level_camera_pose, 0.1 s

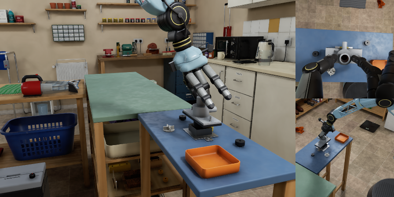R 180 203 805, 36 93 7, 27 -3 -96, 38, tips 0 -32 176, 30 125 157, 0 29 178, -30 124 157. Camera 1204, 0 25 97, 100 2 0
R545551451536593507527497404038t500500500i500500500m500500500r500500500

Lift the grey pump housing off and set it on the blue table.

R545552451536593507527497404027t500503499i500499501m500495499
